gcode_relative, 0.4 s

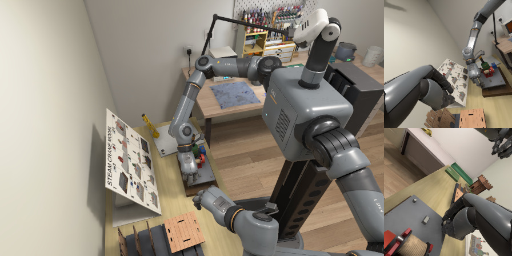R 461 16 84, 7 6 -100, -11 99 5, 5, tips 15 34 124, 24 56 125, 6 55 123, -14 43 56. L 434 263 297, 20 -36 -91, -54 74 -41, 4, tips 17 -36 124, 24 -57 124, 6 -56 125, -13 -57 121. Base. Camera 525 620 948, -9 -73 -68, -99 13 -1

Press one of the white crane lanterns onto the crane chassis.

T1 G91 G1 X-0.6 Y0.3 Z9.7 A0.0 B0.0 C0.0 S10.7
T1 M100 (thumb) -1.8 -18.1 5.3
T1 M100 (index) 1.1 12.3 3.8
T1 M100 (middle) 0.0 7.9 3.2
T2 G91 G1 X0.0 Y0.0 Z0.0 A0.0 B0.0 C0.0 S3.9
